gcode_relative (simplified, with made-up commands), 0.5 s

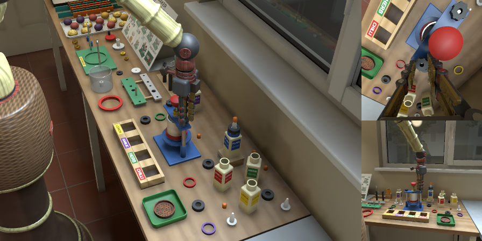R 682 -125 1045, 1 0 -100, 58 82 0, 25. Base. Camera 516 -1274 2001, 10 76 -64, 99 -12 1

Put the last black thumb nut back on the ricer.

G91 G1 X1.5 Y-1.2 Z4.4 A0.0 B0.0 C0.0 S21.5
